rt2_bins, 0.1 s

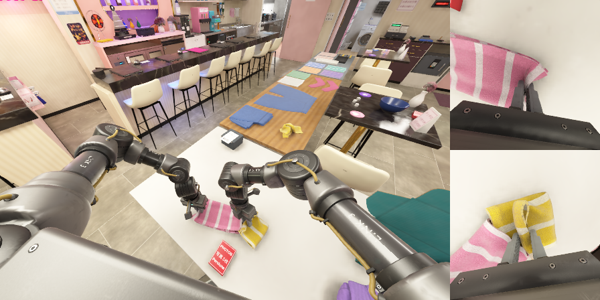R 398 -10 39, -19 -32 -93, -46 -81 37, 22. L 401 223 17, 1 -16 -99, -2 99 -16, 7. Base. Head 15 45. Camera 128 21 754, 68 18 -71, 26 -97 0

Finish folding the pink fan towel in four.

0 129 130 129 129 127 128 145 128 128 128 128 128 128 245 128 128 128 128 128
